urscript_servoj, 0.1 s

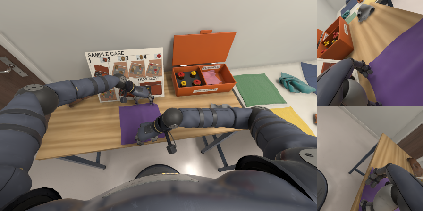R joints 42 34 -82 124 49 -58 -5, 293 19 934, 0 0 -100, 2 100 0, 35, tips 15 22 124, 24 71 125, 6 71 125, -10 40 66, -21 39 60. L joints 72 19 -108 63 124 -40 -69, 551 22 877, 0 0 -100, 2 100 0, 66, tips 15 -6 124, 24 -87 125, 7 -87 125, -10 -40 66, -21 -39 60. Torso joints 828. Base. Head -8 58. Camera 119 -9 1525, 52 -7 -85, -14 -99 0
servoj([0.7273, 0.5944, -1.4240, 2.1567, 0.8518, -1.0044, -0.0849]) # right
rq_move(163) # right
set_thumb([0.015, 0.022, 0.124]) # right
set_index([0.024, 0.071, 0.125]) # right
set_middle([0.006, 0.071, 0.125]) # right
set_ring([-0.010, 0.040, 0.066]) # right
set_little([-0.021, 0.039, 0.060]) # right
servoj([1.2507, 0.3294, -1.8780, 1.0953, 2.1575, -0.6919, -1.2063]) # left
rq_move(80) # left
set_thumb([0.015, -0.006, 0.124]) # left
set_index([0.024, -0.087, 0.125]) # left
set_middle([0.007, -0.087, 0.125]) # left
set_ring([-0.010, -0.040, 0.066]) # left
set_little([-0.021, -0.039, 0.060]) # left
set_torso([0.828])
set_base([0.000, 0.000, 0.0000])
set_head([-0.1385, 1.0132])

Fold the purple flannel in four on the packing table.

servoj([0.7383, 0.5700, -1.4301, 2.1099, 0.8785, -0.9894, -0.1226]) # right
set_index([0.024, 0.072, 0.125]) # right
servoj([1.2671, 0.3507, -1.8876, 1.1338, 2.1470, -0.6749, -1.1698]) # left
rq_move(133) # left
set_thumb([0.015, -0.017, 0.124]) # left
set_index([0.024, -0.075, 0.125]) # left
set_middle([0.007, -0.075, 0.125]) # left
set_little([-0.021, -0.039, 0.059]) # left
set_base([0.000, 0.000, -0.0001])
